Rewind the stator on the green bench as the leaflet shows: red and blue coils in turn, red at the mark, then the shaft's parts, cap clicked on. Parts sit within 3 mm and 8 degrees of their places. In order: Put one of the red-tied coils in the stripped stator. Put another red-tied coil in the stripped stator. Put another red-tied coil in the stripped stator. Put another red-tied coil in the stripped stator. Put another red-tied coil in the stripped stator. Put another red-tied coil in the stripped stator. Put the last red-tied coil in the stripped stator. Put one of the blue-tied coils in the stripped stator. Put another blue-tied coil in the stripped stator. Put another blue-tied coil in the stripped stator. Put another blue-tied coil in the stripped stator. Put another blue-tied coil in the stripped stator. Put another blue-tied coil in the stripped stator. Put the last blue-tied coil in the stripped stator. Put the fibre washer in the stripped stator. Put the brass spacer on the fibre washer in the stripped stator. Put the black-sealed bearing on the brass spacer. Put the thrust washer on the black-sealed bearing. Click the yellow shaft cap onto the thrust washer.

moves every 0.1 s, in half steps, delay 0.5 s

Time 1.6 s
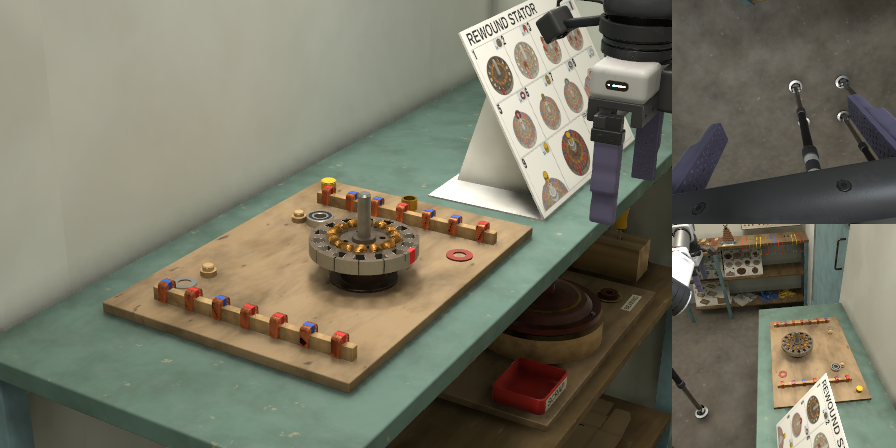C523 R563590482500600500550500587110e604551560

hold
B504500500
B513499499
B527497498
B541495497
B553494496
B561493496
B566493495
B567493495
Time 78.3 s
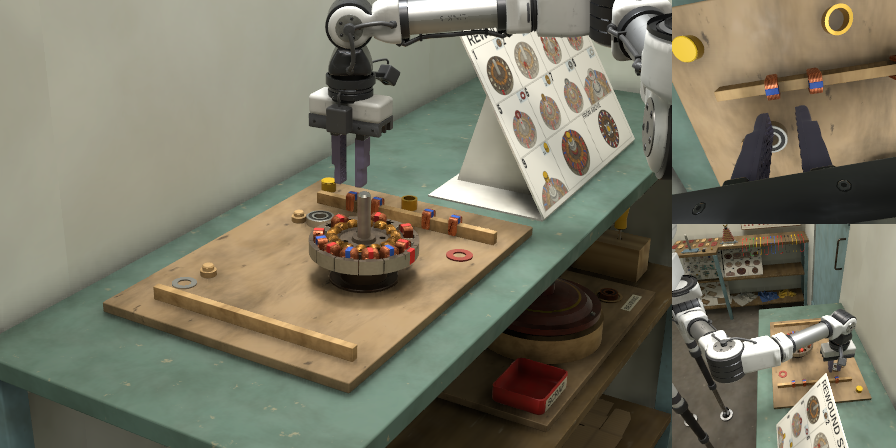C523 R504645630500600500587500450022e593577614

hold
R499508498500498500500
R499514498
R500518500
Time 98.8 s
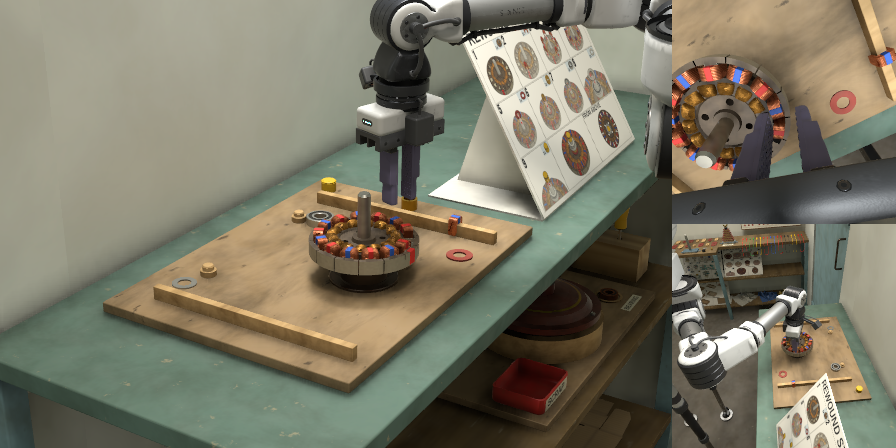C523 R521633589500600500582500558022e608571612

R537530540500564500500
R537532540500564500500
R536534539500564500500e539516490
R534534535501558502500
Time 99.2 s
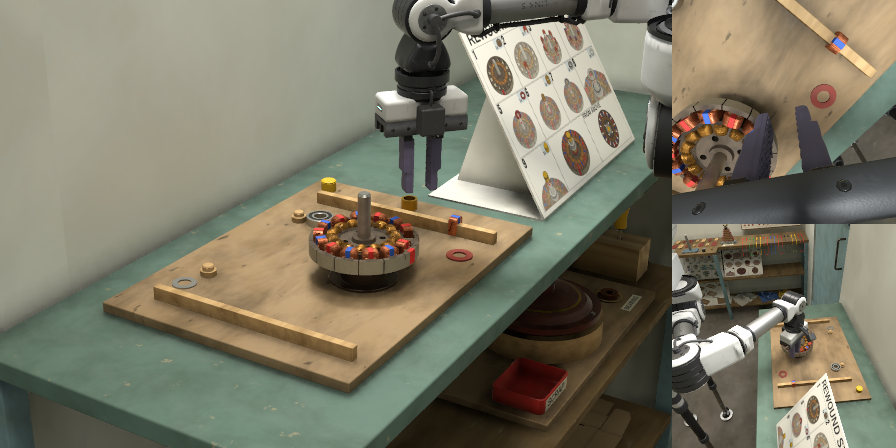C523 R528634597500600500598500518022e617570610

R529532531501550502500
R521526522500536500500
R513520513500522500500
R506512506502510499500
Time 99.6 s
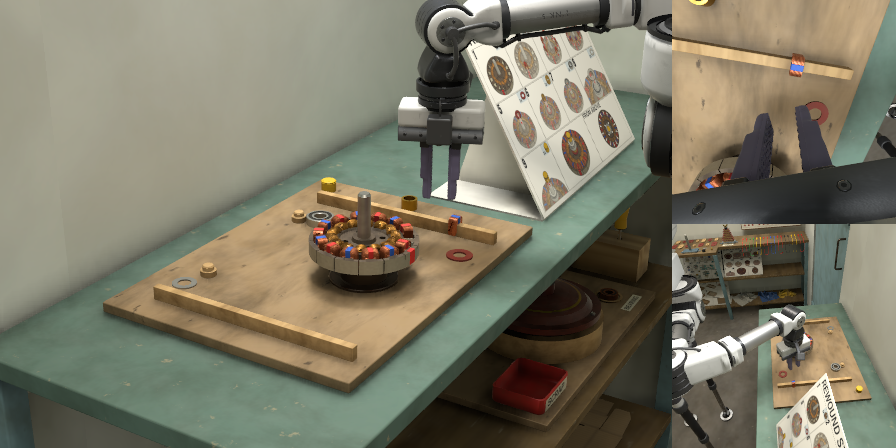C523 R535640605500600500596500473022e625572608

hold
hold
hold
R500508500
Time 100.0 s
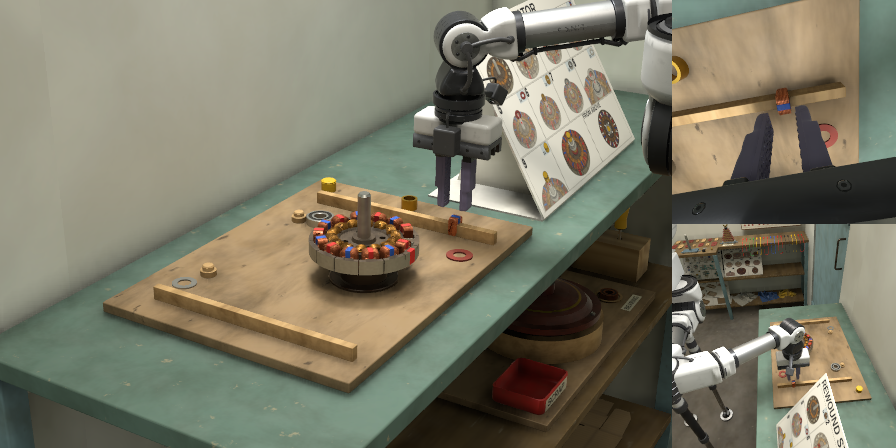C523 R540646609500600500586500448022e630575606

R500516500
R500518500498498501500
R500512500
R501508502500500500500
hold
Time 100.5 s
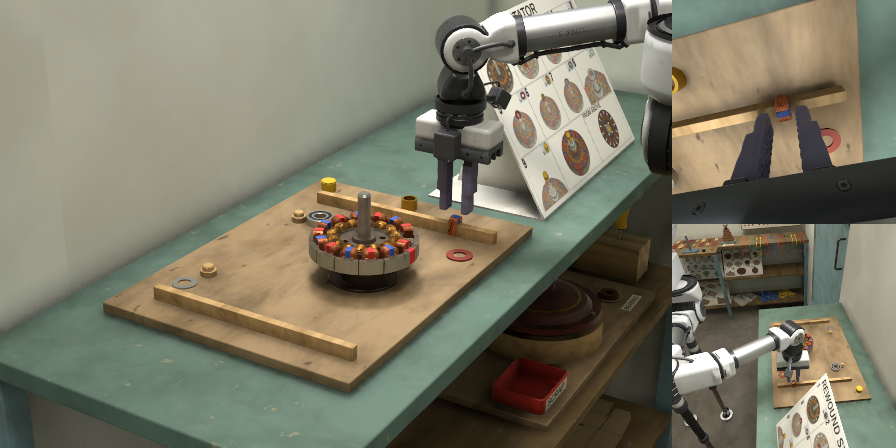C523 R540646609500600501585500447022e630575606

hold
R500500500500500500478
hold
hold
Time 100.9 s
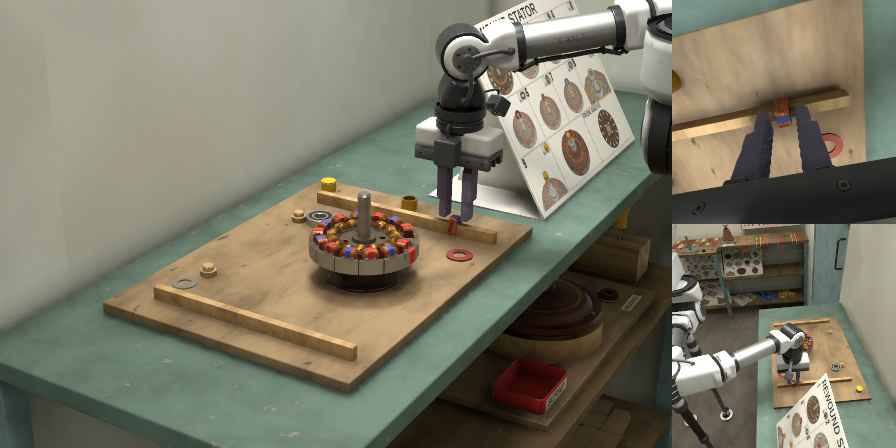C523 R540649609500600500585500448022e630576607

hold
hold
hold
hold
hold
